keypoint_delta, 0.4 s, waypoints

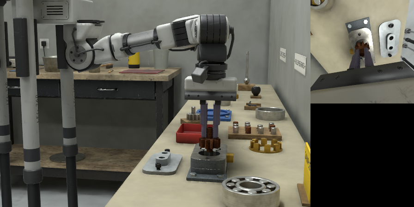R 122 218 983, 0 100 0, -98 0 19, 13. Base. Camera 1167, 0 16 99, 100 0 0

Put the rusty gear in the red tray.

R501431553487499502513500497 B500500500
